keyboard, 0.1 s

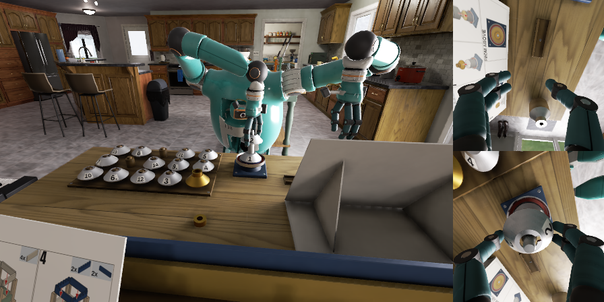R 96 296 756, -2 100 1, 43 -1 90, 77, tips 0 -48 146, 12 46 147, -12 46 147. L 350 220 626, -1 100 0, 1 0 100, 57, tips 0 37 146, 12 -37 147, -12 -37 147. Base. Camera 423, 0 42 91, 100 0 0

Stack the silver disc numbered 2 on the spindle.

R> f6 x15 L> x1
